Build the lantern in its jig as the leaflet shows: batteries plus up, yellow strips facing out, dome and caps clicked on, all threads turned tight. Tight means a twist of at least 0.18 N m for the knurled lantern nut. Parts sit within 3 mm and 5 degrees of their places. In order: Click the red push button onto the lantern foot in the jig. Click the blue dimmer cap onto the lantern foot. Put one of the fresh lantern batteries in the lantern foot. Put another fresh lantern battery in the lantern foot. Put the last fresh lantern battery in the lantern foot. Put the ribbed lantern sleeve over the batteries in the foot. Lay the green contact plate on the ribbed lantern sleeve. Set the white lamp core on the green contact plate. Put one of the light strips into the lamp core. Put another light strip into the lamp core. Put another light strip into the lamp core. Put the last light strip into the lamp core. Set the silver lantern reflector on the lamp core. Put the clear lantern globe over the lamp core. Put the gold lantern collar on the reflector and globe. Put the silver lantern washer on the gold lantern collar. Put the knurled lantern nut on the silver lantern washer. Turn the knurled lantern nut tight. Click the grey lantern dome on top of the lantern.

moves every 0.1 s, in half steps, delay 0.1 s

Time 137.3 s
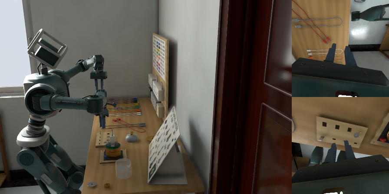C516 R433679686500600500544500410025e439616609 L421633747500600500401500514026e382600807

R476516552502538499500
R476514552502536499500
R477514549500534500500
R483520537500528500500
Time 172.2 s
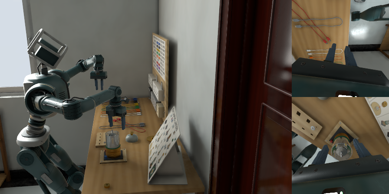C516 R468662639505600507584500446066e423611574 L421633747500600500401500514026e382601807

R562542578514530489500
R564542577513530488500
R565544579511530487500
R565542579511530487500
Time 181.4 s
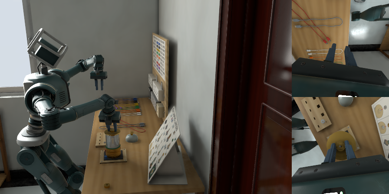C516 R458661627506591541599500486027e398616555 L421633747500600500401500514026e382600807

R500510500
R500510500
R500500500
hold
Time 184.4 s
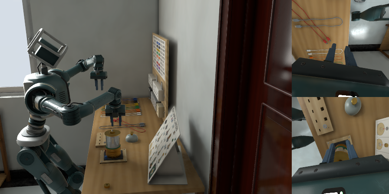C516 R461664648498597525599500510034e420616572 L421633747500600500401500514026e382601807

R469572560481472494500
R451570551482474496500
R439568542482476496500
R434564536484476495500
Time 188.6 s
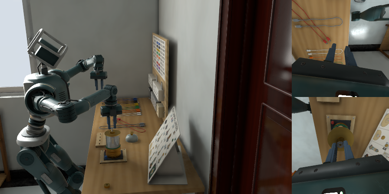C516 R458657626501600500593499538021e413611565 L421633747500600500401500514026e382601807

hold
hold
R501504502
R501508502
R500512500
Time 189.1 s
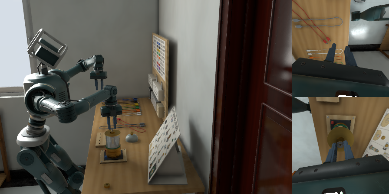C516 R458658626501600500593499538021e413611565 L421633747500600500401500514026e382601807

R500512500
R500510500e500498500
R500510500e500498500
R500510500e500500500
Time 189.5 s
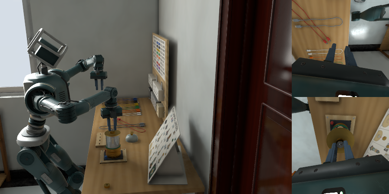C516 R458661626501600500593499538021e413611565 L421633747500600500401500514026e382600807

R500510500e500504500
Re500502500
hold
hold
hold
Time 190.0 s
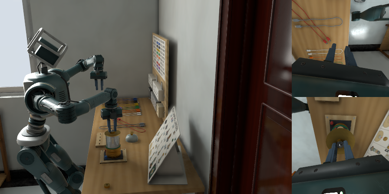C516 R458661626501600500593499538021e413612565 L421633747500600500401500514026e382600807

R500502500500500500510
hold
hold
hold
hold
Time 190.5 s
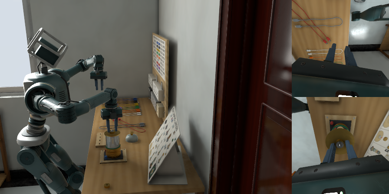C516 R458662626501600500593499538031e413612565 L421633747500600500401500514026e382600807

hold
R502474499
R501450492500500500511
R500444466
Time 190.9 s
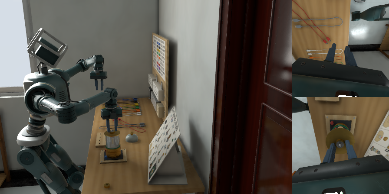C516 R458658626501600500593499538031e413610565 L421633747500600500401500514026e382600807

R500454433
R501474410500498500500
R500494398
R500502396500498500500
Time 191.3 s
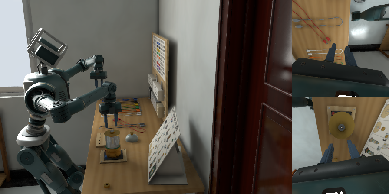C516 R458650611501600500592499538042e402610557 L421633747500600500401500514026e382600807

R500504396
R500504396498498501500
R502506394498498501500
R502512394500498500500
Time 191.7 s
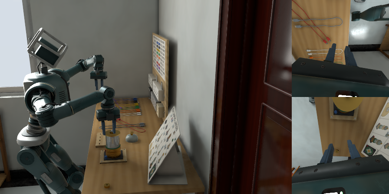C516 R458651587501600500592499540042e391612552 L421633747500600500401500514026e382600807

R500522398500498500500
R500538403
R501552410499498498500
R500568423
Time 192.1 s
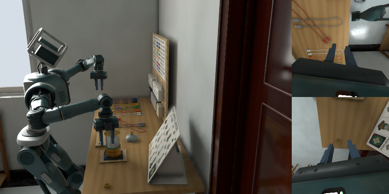C516 R459657565501600500591499541042e384613549 L421633747500600500401500514026e382600807

R501580437498498501500
R501592454
R502598469
R501596482
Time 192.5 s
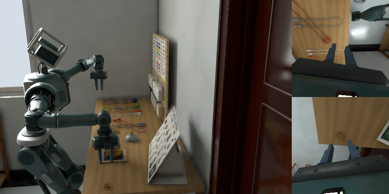C516 R459676552500600500591500542042e383615549 L421633747500600500401500514026e382600807

R500588490
R500570497
R500550500
R498526501
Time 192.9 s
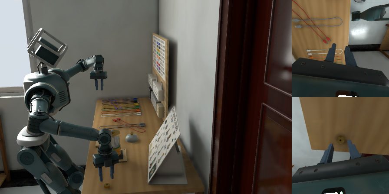C516 R459693550500600500591500542042e386618550 L421633747500600500401500514026e382600807

hold
R500500500
hold
hold
hold
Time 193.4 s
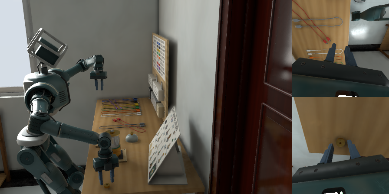C516 R459695551500600499591500542042e386618550 L421633747500600500401500514026e382600807

hold
R501498502
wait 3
R499516498
R499530498
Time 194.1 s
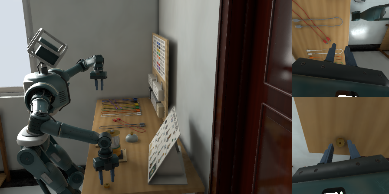C516 R459696551500600499591500542042e386618550 L421633747500600500401500514026e382600807

R500528500
R500518500
R500508500
hold
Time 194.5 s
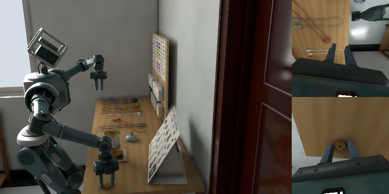C516 R459701551500600500591500542042e387619551 L421633747500600500401500514026e382600807

hold
R500500500500500500479
hold
hold
hold
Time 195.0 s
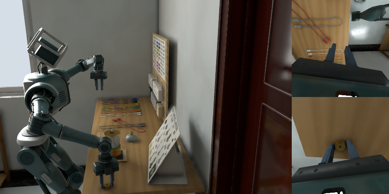C516 R459701551500600500591500542029e387619551 L421633747500600500401500514026e382600807

hold
hold
R500500500500500500493
R500500500500500500504
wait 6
R500502500
hold
hold
R498478501
R499452506500498500500
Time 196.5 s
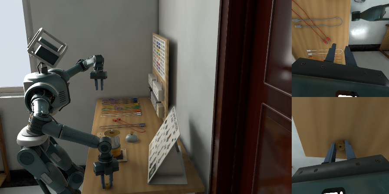C516 R458699551500600500591500542026e387619550 L421633747500600500401500514026e382600807

R501428522500492500500
R500418540500486500500
R499424560500478500500
R500440577501470502500
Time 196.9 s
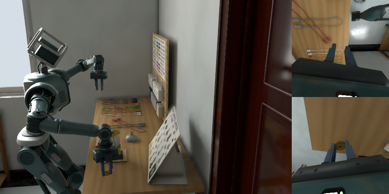C516 R458683559501600499586500552026e384616549 L421633747500600500401500514026e382600807

R498450586501466502500
R499454590500466500500
R500456592500466500500
R500456592501466502500
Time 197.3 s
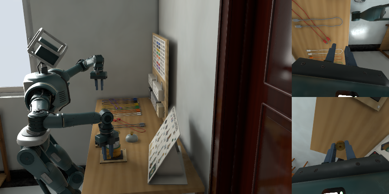C516 R458672578501600499570500572026e387616551 L421633747500600500401500514026e382600807

R498458591501464502500
R499456590500464500500e541492515
R499456590500466500500e547488517
R500456592501466502500
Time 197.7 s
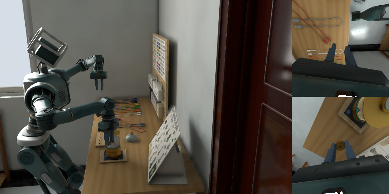C516 R458661601501600499545500589026e397614554 L421633747500600500401500514026e382600807

R499458590501466502500
R499458590502466499500
R499464590502466499500
R500476584500468500500
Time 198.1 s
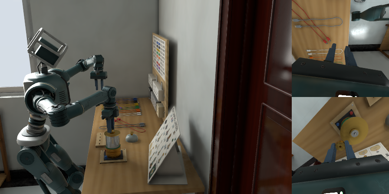C516 R458654619501600500524500597026e409613562 L421633747500600500401500514026e382600807

R500506554500478500500
R501528524
R500524507501498502500
R500508503
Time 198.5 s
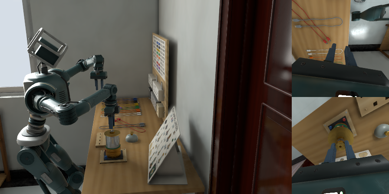C516 R458656626500600500514500599026e414614565 L421633747500600500401500514026e382600807

hold
hold
R500502497
R502504499
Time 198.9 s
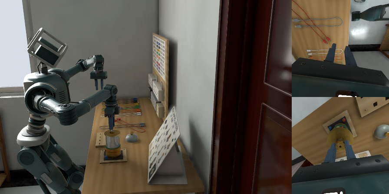C516 R458657626500600500514500599026e414614565 L421633747500600500401500514026e382600807

R500508500
R500510500
R500510500
R500510500
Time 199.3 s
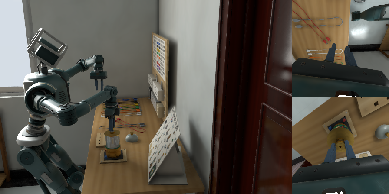C516 R458659626500600500514500599026e414615565 L421633747500600500401500514026e382600807

R500510500
hold
R500500500
hold
hold
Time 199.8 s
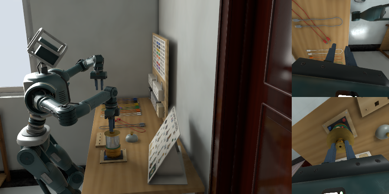C516 R458659626500600500514500599026e414615565 L421633747500600500401500514026e382600807

hold
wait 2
R500500500500544500500
R500500500500590500500
R500500500500608500500
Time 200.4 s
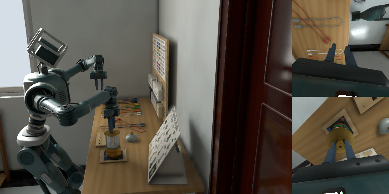C516 R458659626500600500545500589026e414615565 L421633747500600500401500514026e382600807

R500500500500608500500
R500500500500608500500
R500500500499608498500
R500500500499608498500e499494498
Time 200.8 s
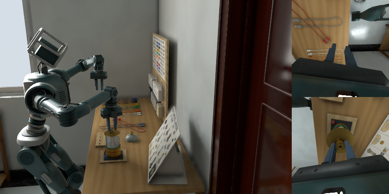C516 R458659627500600500596499528026e414616565 L421633747500600500401500514026e382600807

R500500500500608500500
R500500500500608500500
R500500500500608500500
R500500500500608500500
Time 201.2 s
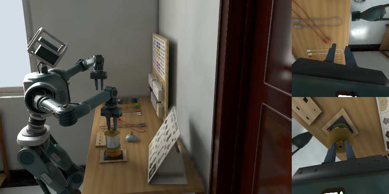C516 R458659626501600501586500449026e414615565 L421633747500600500401500514026e382600807

R499500498498608501500e502494499
R500500500498608501500
R500500500500610500500
R500500500499608498500
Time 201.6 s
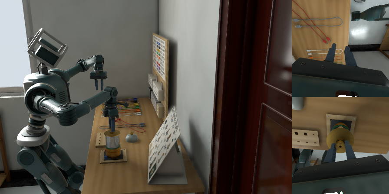C516 R458659626500600501522500402026e414615565 L421633747500600500401500514026e382600807

R500500500498608501500
R500498500498608501500
R500498500497608500500
R500498500497608500500e500490497
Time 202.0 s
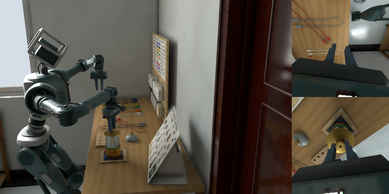C516 R458659626500600500444500417026e414615565 L421633747500600500401500514026e382600807

R500498500499610498500
R500500500500610500500
R500498500500608500500
R500498500498608501500
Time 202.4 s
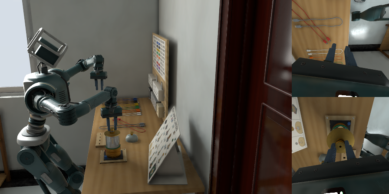C516 R458659626501600500401501484026e413614565 L421633747500600500401500514026e382600807

R500498500500602500510
R500498500500564500500
hold
hold
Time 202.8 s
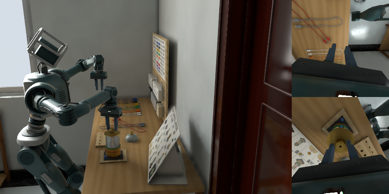C516 R458659626501600500405500533036e414615565 L421633747500600500401500514026e382600807

R500502500500492500500
R498502501500454500500
R498500501500412500500
R500500500500392500500e502494499
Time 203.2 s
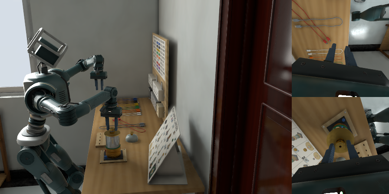C516 R458659627501600500400501499036e414615565 L421633747500600500401500514026e382600807

R500500500500390500500
R500500500500390500500
R499500498500390500500
R500500500500390500500
